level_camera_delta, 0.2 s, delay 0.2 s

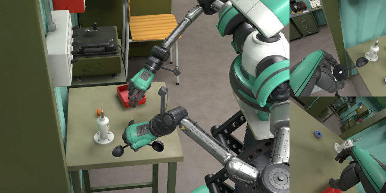R -38 1109 1386, -35 93 -5, -40 -21 -89, 54, tips 15 12 124, 23 81 125, 6 81 125, -10 41 66, -21 39 59. L -29 967 1002, -4 91 42, 99 -1 13, 26, tips 15 -20 124, 15 -75 125, 6 -46 63, -10 -43 56, -22 -42 51. Base. Camera 1176, 0 62 79, 100 0 0

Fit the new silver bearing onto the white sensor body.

R512499444485519499500t500500500i500500500m500501500r500500500l500499501 L500500500500500500485t501485497i501516497m500500500r500500500l500499499 B500500500
